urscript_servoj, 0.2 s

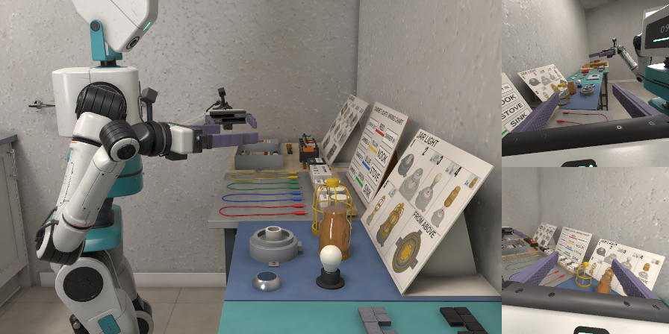R joints -22 18 77 141 -72 76 -31, 327 -376 301, 92 38 -7, 39 -92 0, 128. L joints 29 38 -11 93 -54 85 -64, 448 130 239, -7 -100 -7, -100 7 1, 128. Torso joints 380. Camera 103 -1356 475, 25 94 -24, 96 -26 -2
servoj([-0.3791, 0.3105, 1.3455, 2.4660, -1.2577, 1.3205, -0.5367]) # right
rq_move(0) # right
servoj([0.5119, 0.6586, -0.1918, 1.6154, -0.9451, 1.4813, -1.1250]) # left
rq_move(0) # left
set_torso([0.380])

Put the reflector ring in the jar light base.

servoj([-0.3990, 0.3194, 1.3508, 2.4711, -1.2952, 1.3146, -0.5077]) # right
rq_move(80) # right
